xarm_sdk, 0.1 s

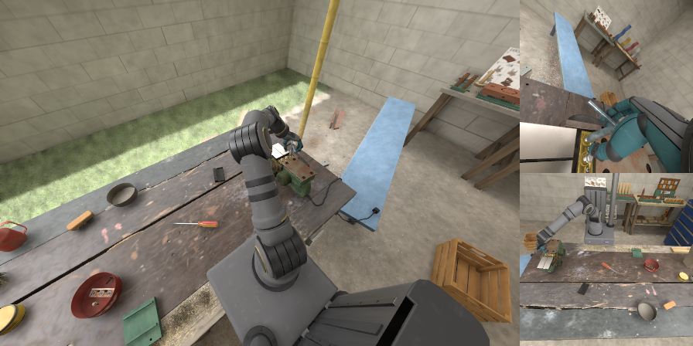R 376 -379 983, -4 -1 -100, -63 -77 4, 37, tips 12 15 105, 20 64 106, 5 64 106. Base. Head -38 52. Camera -1 111 1559, 49 -39 -78, -62 -78 0
arm.set_servo_cartesian([376.3, -378.7, 983.2, 177.8, 1.5, -39.4])
arm.set_gripper_position(387)
arm.move_thumb(12.4, 14.9, 104.7)
arm.move_index(19.8, 64.4, 105.7)
arm.move_middle(5.3, 64.1, 105.7)
base.move(0.0, 0.0, 0.0)
head.move(-38.3, 51.5)

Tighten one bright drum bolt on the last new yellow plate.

arm.set_servo_cartesian([376.7, -379.9, 1019.9, 179.3, 0.5, -39.3])
arm.set_gripper_position(562)
arm.move_thumb(12.4, 6.3, 104.6)
arm.move_index(20.0, 72.3, 105.6)
arm.move_middle(5.3, 72.3, 105.6)
base.move(0.2, 0.0, 0.0)
head.move(-38.2, 51.5)
